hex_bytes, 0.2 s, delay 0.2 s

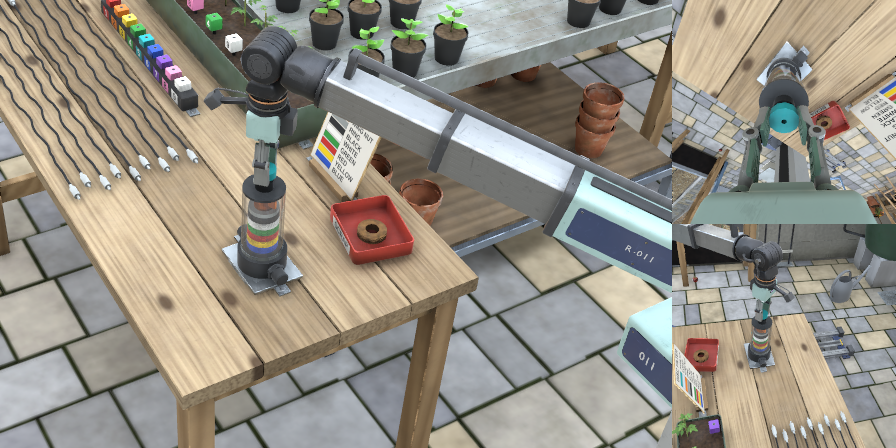R -33 1197 1470, 0 100 0, 23 0 97, 34. Base. Camera 1421, 5 67 75, 100 -7 0

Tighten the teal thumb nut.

80080080080080080084D800800800
